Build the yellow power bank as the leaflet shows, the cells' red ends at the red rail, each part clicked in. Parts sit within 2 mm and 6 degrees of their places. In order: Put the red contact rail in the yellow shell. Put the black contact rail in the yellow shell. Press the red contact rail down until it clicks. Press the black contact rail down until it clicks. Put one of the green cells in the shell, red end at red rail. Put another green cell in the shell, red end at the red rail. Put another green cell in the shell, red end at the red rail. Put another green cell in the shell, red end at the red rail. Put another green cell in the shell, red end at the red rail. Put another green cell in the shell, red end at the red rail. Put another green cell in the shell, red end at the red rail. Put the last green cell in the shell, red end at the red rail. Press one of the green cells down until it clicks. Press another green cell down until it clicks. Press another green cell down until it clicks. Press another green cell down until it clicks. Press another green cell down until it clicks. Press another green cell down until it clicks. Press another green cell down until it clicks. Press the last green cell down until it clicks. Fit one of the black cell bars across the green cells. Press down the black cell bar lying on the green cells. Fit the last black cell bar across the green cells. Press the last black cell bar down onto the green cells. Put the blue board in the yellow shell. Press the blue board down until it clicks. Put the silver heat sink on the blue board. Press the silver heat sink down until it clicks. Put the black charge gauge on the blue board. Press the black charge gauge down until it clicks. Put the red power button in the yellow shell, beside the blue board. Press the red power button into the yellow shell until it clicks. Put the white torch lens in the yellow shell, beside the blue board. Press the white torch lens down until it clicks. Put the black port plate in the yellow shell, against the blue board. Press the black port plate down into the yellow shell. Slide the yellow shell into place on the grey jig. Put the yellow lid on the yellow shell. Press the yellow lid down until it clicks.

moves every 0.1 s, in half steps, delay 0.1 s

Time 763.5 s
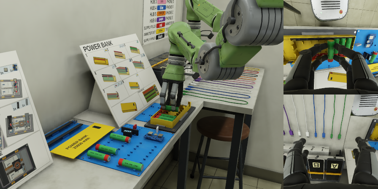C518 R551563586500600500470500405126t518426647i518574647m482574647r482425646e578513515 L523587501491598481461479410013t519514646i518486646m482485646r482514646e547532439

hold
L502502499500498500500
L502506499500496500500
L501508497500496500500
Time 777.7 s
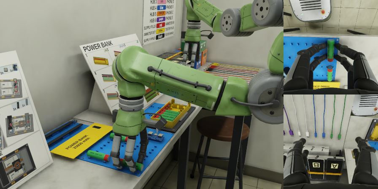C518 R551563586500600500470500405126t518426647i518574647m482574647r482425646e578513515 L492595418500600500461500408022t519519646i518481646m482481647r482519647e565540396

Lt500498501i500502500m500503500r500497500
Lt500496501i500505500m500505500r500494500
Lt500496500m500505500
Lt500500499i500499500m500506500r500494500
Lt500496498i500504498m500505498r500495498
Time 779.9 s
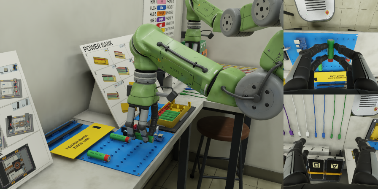C518 R551563586500600500470500405126t518426647i518574647m482574647r482425646e578513515 L500584440497600494461493408013t519514646i518485646m482485646r482514646e561538396

L546500619497500502500
L547502621497500502500
L546502619496500501500
L543502616496500501500
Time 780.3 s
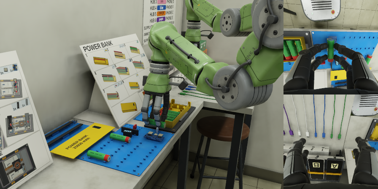C518 R551563586500600500470500405126t518426647i518574647m482574647r482425646e578513515 L509584466495599488461487409013t519514646i518485646m482485646r482514646e553538406

L542502614497500502500
L544504613497500502500
L543504611497500502500
L540504608497500502500
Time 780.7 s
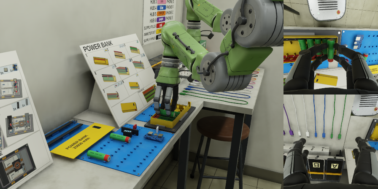C518 R551563586500600500470500405126t518426647i518574647m482574647r482425646e578513515 L518586490493598483461482410013t519514646i518485646m482485646r482514646e548535426

L534504595497500502500
L529502577498500501500
L520500550500500500500
L509500528
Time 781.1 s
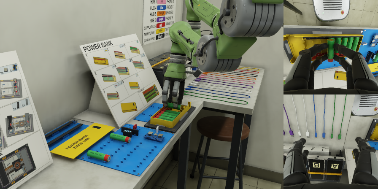C518 R551563587500600500470500405126t518426647i518574647m482574647r482425646e578513515 L525587509491597479462478410013t519514646i518485646m482485646r482514646e547528445

L504500509
hold
hold
hold
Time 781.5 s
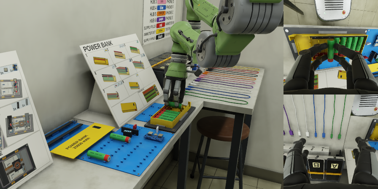C518 R551563586500600500470500405126t518426647i518574647m482574647r482425646e578513515 L526587512492598480462478410013t519514646i518485646m482485646r482514646e547526449

hold
L499502496501500497500
L498506494498500494500
L499508496
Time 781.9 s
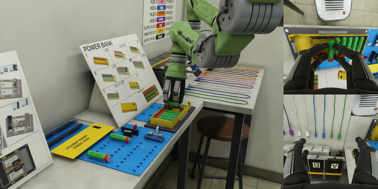C518 R551563587500600500470500405126t518426647i518574647m482574647r482425646e578513515 L526587512492598480462479410013t519514646i518485646m482485646r482514646e547526448

L501510497
L501512497
L501510497
L502510496
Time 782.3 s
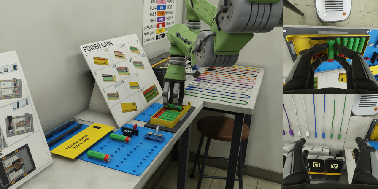C518 R551563586500600500470500405126t518426647i518574647m482574647r482425646e578513515 L526589512494598480461479410013t519514646i518485646m482486646r482515646e546526449

hold
hold
L499506496
Lt500493497i500511496m500511496r500486495
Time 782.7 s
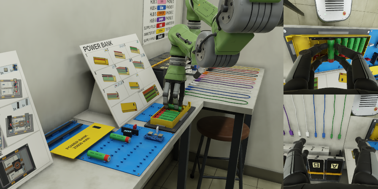C518 R551563586500600500470500405126t518426647i518574647m482574647r482425646e578513515 L526589512494598480462479410013t519514646i518485646m482487645r482515646e547526449

Lt500498499i500504499m500504499r500495499
Lt500501500i500499500m500499500r500501500
Lt500502500i500498500m500499500
Lt500504501i500495501m500498500r500501500
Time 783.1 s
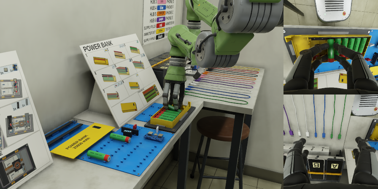C518 R551563586500600500470500405126t518426647i518574647m482574647r482425646e578513515 L526590512494598479461479410011t519514646i518487646m482485646r482517647e547526449

Lm500499500
Lr500501500
L502496496
L500490493501504497500
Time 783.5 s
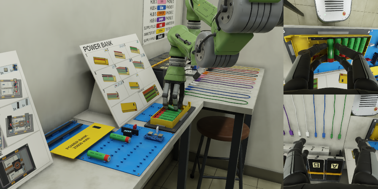C518 R551563586500600500470500405126t518426647i518574647m482574647r482425646e578513515 L526590511494598479461479410018t519517646i518483646m482484646r482517646e546526449

L491478484499514496500
L481470469500530493500t500501500i500499500m500499500r500502500
L467474445502554489500t500502500
L455482424501576484500i500498500m500498500
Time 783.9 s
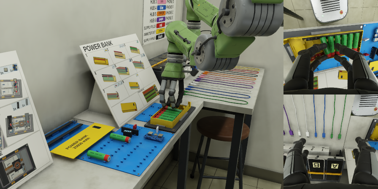C518 R551563587500600500470500405126t518426647i518574647m482574647r482425646e578513515 L524586508495598480451480415018t519517646i518483646m482484646r482518646e546527446

L444490408500592483500
L439494401500602483500t500501500m500498500
L437498398500606483500
L438500399501606484500
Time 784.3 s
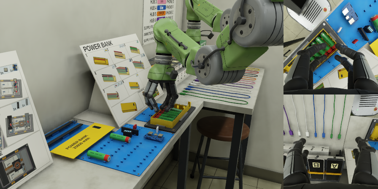C518 R551563586500600500470500405126t518426647i518574647m482574647r482425646e578513515 L511584488496599486405492471022t519519646i518481646m482481646r482519646e545532429

L438500399500606486500
L435502399501608487500
L437504398502608489500
L438504399503606491500
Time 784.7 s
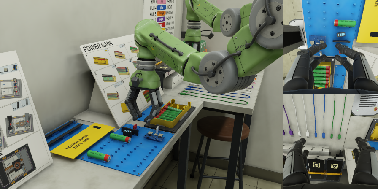C518 R551563586500600500470500405126t518426647i518574647m482574647r482425646e578513515 L497584467498600491412503547022t519519646i518481646m482481646r482519646e546532415

L437504398504606492500
L436506396504608492500
L437506398504606495500
L440506403505604497500
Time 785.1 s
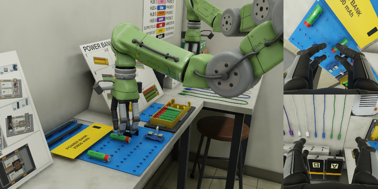C518 R551563586500600500470500405126t518426647i518574647m482574647r482425646e578513515 L484585446500600496471504596022t519519646i518481646m482481646r482519646e547530406

L445504414504592499500
L456504429503576501500
L470502450503552501500
L483502473500530500500
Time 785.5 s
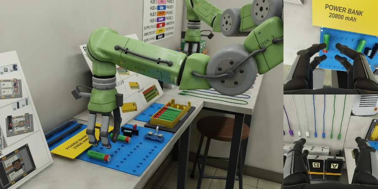C518 R551563586500600500470500405126t518426647i518574647m482574647r482425646e578513515 L473586430500600500533500595022t519519646i518481646m482481646r482519646e546528403

L495500489
hold
hold
hold
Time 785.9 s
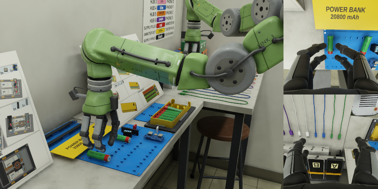C518 R551563586500600500470500405126t518426647i518574647m482574647r482425646e578513515 L472586427500600500540500592022t519519646i518481646m482481646r482519646e545528403

hold
L496508498
L493520500
L493530500
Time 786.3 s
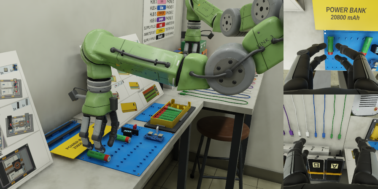C518 R551563586500600500470500405126t518426647i518574647m482574647r482425646e578513515 L471588427500600500540500592022t519519646i518481646m482481646r482519646e544528403

L494536499501500502500
L499528498
L500516500
L502506499
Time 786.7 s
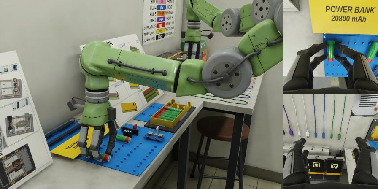C518 R551563586500600500470500405126t518426647i518574647m482574647r482425646e578513515 L470594428500600500540500592022t519519646i518481646m482481646r482519646e543530403

hold
hold
Lt500497500i500502500m500502500r500498500
Lt500495500i500504500m500504500r500496500
Li500504500r500496500
